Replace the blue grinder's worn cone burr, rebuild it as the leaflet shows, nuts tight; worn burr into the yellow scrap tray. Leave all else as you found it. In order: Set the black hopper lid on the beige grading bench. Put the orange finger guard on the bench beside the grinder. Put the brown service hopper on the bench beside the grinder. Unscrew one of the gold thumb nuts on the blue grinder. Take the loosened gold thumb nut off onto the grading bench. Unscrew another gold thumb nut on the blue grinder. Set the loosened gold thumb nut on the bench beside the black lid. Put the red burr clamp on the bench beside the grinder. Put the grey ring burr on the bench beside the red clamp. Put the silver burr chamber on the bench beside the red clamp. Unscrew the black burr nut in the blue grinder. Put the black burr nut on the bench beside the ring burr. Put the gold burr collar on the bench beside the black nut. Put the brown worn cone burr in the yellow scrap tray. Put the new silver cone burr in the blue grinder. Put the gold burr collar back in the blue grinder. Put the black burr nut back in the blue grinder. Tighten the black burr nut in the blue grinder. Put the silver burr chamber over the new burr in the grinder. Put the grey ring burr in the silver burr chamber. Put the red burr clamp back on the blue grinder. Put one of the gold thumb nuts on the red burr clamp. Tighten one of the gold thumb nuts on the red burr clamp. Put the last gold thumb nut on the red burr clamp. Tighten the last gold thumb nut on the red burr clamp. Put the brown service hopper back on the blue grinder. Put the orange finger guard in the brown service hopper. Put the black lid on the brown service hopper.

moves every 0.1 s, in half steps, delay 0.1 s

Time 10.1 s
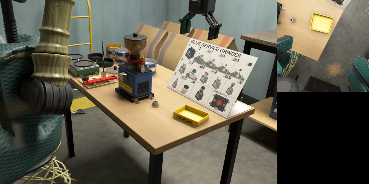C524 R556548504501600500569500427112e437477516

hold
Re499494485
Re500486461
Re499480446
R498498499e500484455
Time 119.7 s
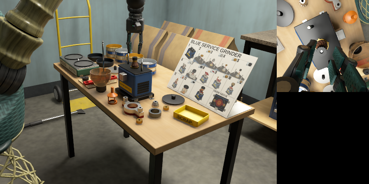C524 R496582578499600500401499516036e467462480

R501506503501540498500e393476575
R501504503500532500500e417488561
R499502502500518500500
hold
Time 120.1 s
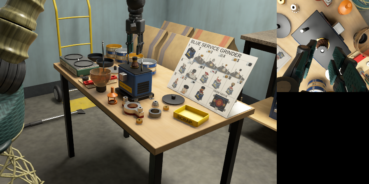C524 R497583579500600500409500542036e445456496

hold
hold
hold
hold
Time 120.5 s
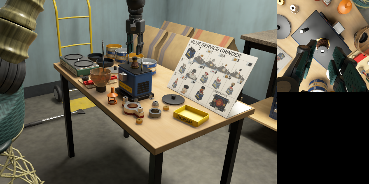C524 R497584579500600500409500542036e443456497

hold
hold
hold
R498510499e491502514
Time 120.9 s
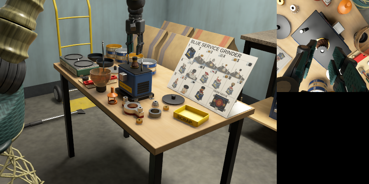C524 R497584579500600500409500542036e443456497

R500522500e487506523
R499528502e489510524
R500528500e490510522
R501522498e490508522
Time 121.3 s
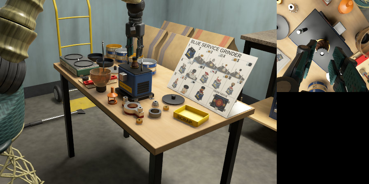C524 R497588579500600500409500542036e441457501

R500518500e489506519
Re493504512
R500504500
hold
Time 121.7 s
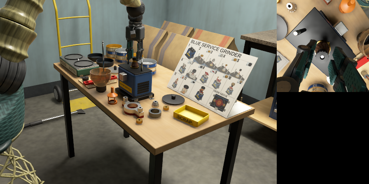C524 R497592579500600500409500542036e440459505

R498500499500500500481
hold
hold
hold
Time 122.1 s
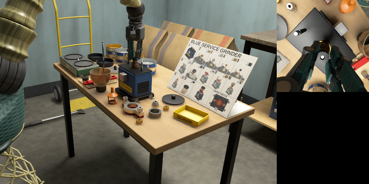C524 R497592579500600500409500542021e439459505

hold
hold
R498500499500470500490e497500501
R498498499500438500500
R498498499500410500500
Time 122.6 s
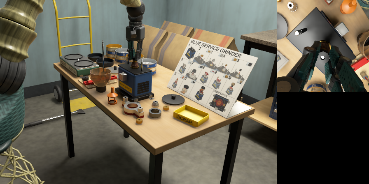C524 R497592579500600500406500534021e439459505

R498498499500390500500e575504447
R497498501502382501500
R497498501501380503500e590518438
R497498501501380503500
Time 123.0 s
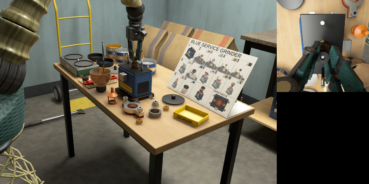C524 R497592579501600500408501460020e452459496

R496498500501380503500e591530440
R496496500499382504500
R496496500499382504500e588544448
R496496500500380504500
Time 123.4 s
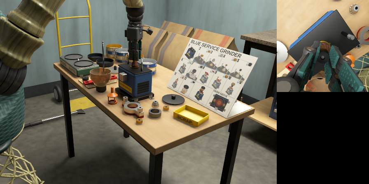C524 R497592579501600500473500404020e469465484

R496496499500380504500e580552453
R496496499499380502500e574554457
R496496499499382502500
R496496499499384502500e561552468
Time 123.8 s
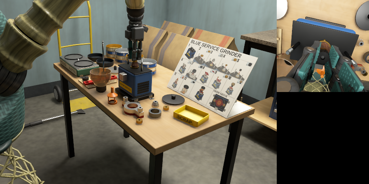C524 R497592579501600500558500419020e485475475

R496494499499386502500
R496494499499386502500e550552474
R496494499499386502500
R498494499499388502500e539550481
